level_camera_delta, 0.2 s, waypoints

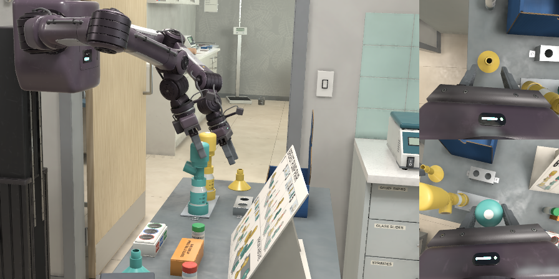R -15 415 1684, 39 92 6, 16 0 -99, 55. L 96 508 1966, 42 90 -8, -19 0 -98, 56. Base. Camera 1471, 1 22 98, 100 -3 0

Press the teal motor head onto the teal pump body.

R499514499500500502491 L501501499500500500500 B500500500
